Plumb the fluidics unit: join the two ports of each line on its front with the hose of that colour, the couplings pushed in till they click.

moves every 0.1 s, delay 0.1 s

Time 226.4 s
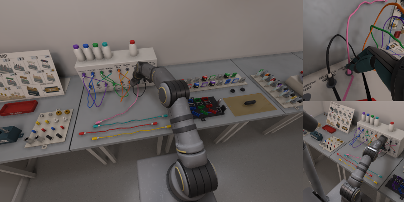C550 R474649413512570570420549465000t520533605i514545606m506537554e519579324 E490551

R501502503
R500503498
R500503498
hold
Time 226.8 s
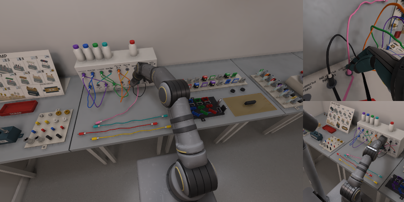C551 R474650411512569571420549466000t518532605i514545606m506537554e520577323 E490551

hold
hold
R500499499
R500496497t496505498i501495498m500500502
R500491493500500501500t496497499i500504500m500500505
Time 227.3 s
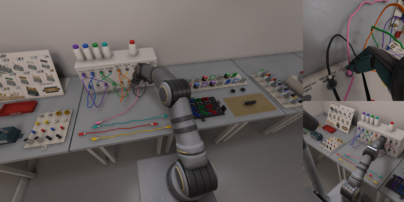C551 R474650410512569571420549466000t517531605i514544606m506537554e520577321 E490551

R501486489500501502500t496492499i499511500m500500507
R505481484501503505500t497493499i499511499m500500506
R510479481502506508500
R514476478505510513500
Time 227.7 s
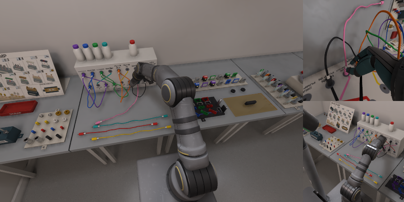C551 R475645407511569572417547468008t513525604i513553605m506537561e522572319 E490551

R514474476507514518500t500499500i500501500
R511473475508518521500
R507473474508520522500
R500475471506521522500
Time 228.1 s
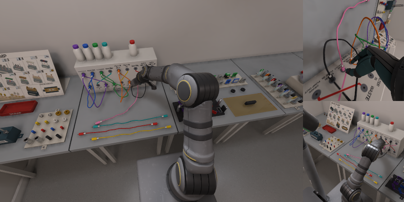C551 R479636398509565575405529487011t513523604i513556605m506537562e531561310 E490551

R495478467503521522500
R488480462498520524500
R483481459495518526500e531497486
R478481457493516528500e530500490
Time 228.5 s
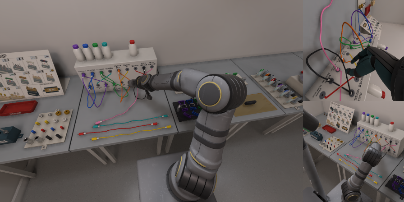C551 R477629387511566574401502512011t513523604i513556605m506537562e542555301 E490551

R476481455492515528500e528502493
R474484454490514528500e522503496
R472489454488514527500e517506502
R469499457486512525500
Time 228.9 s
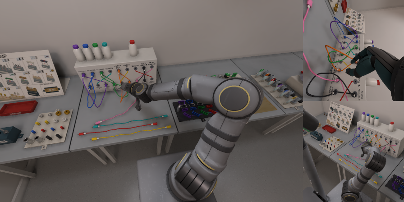C551 R468623371500575566409473531011t513523604i513556605m506537562e551555298 E490551

R467510460484511523500
R465523465481509521500
R464532470478507520500e492531543
R465536474476505518500e491536544
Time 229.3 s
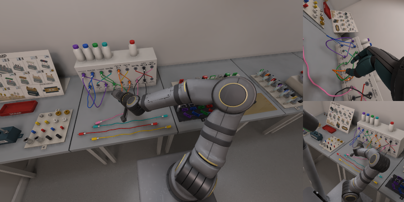C551 R456628356486585550424458550011t513523604i513556605m506537562e553559305 E490551

R468536477474504517500
R471534479472504515500
R473532481471503514500
R474530482470503514500
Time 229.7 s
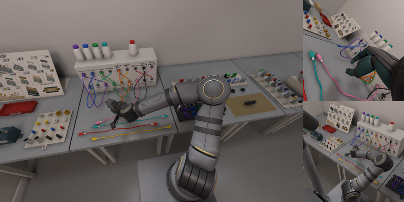C551 R445640347470593523435463567011t513523604i513556605m506537562e549572318 E490551

R476529485470504515500e496543524
R479526490470505516500e500547522
R483524497471506516500
R488521506472507517500
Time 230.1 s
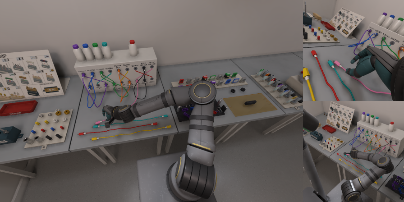C551 R436650341454589492444479580011t513523604i513556605m506537562e547585327 E490551

R493518513472508517500
R496515517474509516500
R498513518477509515500
R497512515482507512500
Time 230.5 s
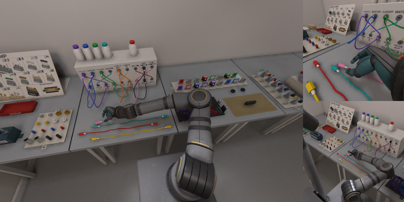C551 R432656344437572470455497589011t513523604i513556605m506537562e550600330 E490551

R497510511487505510500
R496508506493503506500
R497506502497502503500e500519500
R497504500
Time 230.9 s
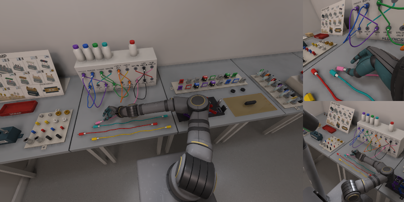C551 R431659348428560464460506592011t513523604i513556605m506537562e551609331 E490551

hold
hold
R500500500
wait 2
R497501498500501500500
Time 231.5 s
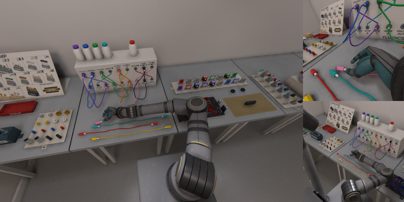C551 R430660348428559465461507592011t513523604i513556605m506537562e551613331 E490551

R494502496500502500500
R490506493500503500500
R487509492500503500500
R489512492
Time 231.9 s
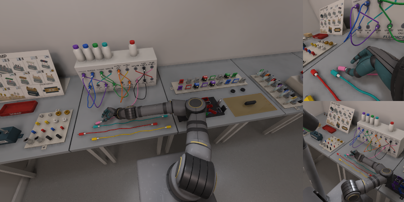C551 R428661347427559466463507592011t513523604i513556605m506537562e550615331 E490551

R492513495
R496510497
R498507499
hold
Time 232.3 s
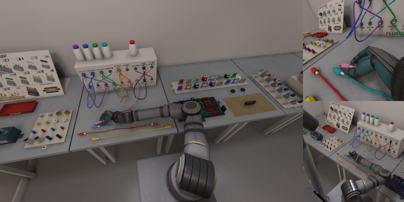C551 R425666344426559467464507593011t513523604i513556605m506537562e547621331 E490551

hold
Ri499501501
hold
R500501500499500500500
hold
Ri499502500
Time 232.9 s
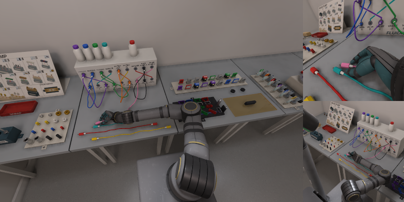C551 R424666345426559468464506593010t513523604i513555605m506537562e546621331 E490551

Rt500502500i499498500
Rt500505500i500495500
hold
Rt500504500i500494500
Rt500504500i500494500
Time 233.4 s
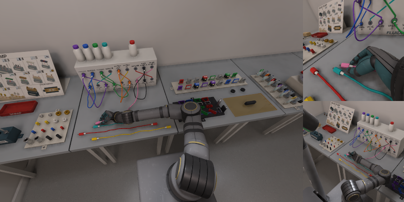C551 R424666345426559467464507593005t513527604i513551606m506537562e546621331 E490551

Rt500502500i500497500
Rt501504499i501494498
Rt500507498i501492497m500500497
hold
